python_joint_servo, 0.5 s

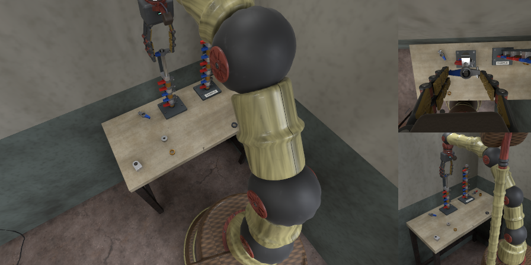R joints -13 16 17 62 1 79 -5, 679 152 1062, 9 4 -99, 31 -95 -1, 68. Torso joints 25. Base. Camera 44 176 1502, 51 -13 -85, -25 -97 0
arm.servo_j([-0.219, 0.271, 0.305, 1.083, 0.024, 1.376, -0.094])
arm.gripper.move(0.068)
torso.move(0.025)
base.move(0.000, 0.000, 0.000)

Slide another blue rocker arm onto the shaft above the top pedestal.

arm.servo_j([-0.220, 0.250, 0.351, 1.142, 0.023, 1.292, -0.094])
arm.gripper.move(0.059)
